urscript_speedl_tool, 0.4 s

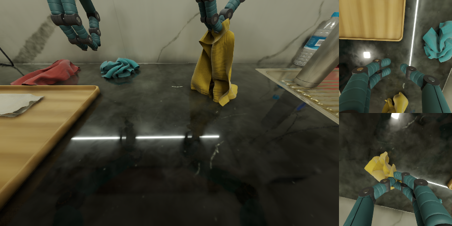R 93 17 288, 1 100 1, -93 1 -36, 0, tips 0 -8 146, 12 3 146, -12 1 146. L -181 51 306, 1 100 1, 1 -1 100, 20, tips 0 19 145, 12 -18 146, -12 -18 146. Base. Head 0 42. Camera 1051, 0 67 74, 100 0 0

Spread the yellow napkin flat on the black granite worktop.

speedl(in_tool([-0.002, 0.101, 0.104, 0.00, 0.00, 0.00]), a=5) # right
rq_move(255) # right
set_thumb([0.000, 0.000, 0.000]) # right
set_index([0.000, 0.000, 0.000]) # right
set_middle([0.000, 0.000, 0.000]) # right
speedl(in_tool([0.000, 0.000, 0.000, 0.00, 0.00, 0.00]), a=5) # left
rq_move(215) # left
set_thumb([0.000, 0.000, 0.000]) # left
set_index([0.000, 0.000, 0.000]) # left
set_middle([0.000, 0.000, 0.000]) # left
set_base([0.000, 0.000, 0.000])
set_head([0.00, 0.00])
